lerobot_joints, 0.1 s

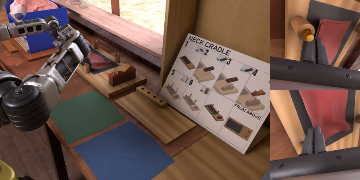R joints 98 -14 -112 43 -94 74 -8, 602 54 944, 42 -16 -89, 83 -33 45, 2. L joints 85 32 -83 62 -100 65 99, 661 200 943, 42 -17 -89, 83 -33 46, 2. Torso joints 392. Base. Camera -228 -685 1517, 72 41 -56, 50 -87 1
{"right_j1.pos": 97.6, "right_j2.pos": -14.3, "right_j3.pos": -112.3, "right_j4.pos": 43.2, "right_j5.pos": -94.0, "right_j6.pos": 73.9, "right_j7.pos": -8.0, "right_grip.pos": 2, "left_j1.pos": 84.7, "left_j2.pos": 31.6, "left_j3.pos": -83.1, "left_j4.pos": 61.9, "left_j5.pos": -100.2, "left_j6.pos": 64.7, "left_j7.pos": 99.2, "left_grip.pos": 2, "t1.pos": 392.0, "forward.pos": 0.0, "left.pos": 0.0, "turn_left.pos": 0.0}

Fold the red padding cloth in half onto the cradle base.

{"right_j1.pos": 97.6, "right_j2.pos": -14.3, "right_j3.pos": -112.3, "right_j4.pos": 43.2, "right_j5.pos": -94.0, "right_j6.pos": 73.9, "right_j7.pos": -8.1, "right_grip.pos": 11, "left_j1.pos": 84.7, "left_j2.pos": 31.6, "left_j3.pos": -83.1, "left_j4.pos": 61.9, "left_j5.pos": -100.1, "left_j6.pos": 64.7, "left_j7.pos": 99.2, "left_grip.pos": 11, "t1.pos": 392.0, "forward.pos": 0.0, "left.pos": 0.0, "turn_left.pos": 0.0}
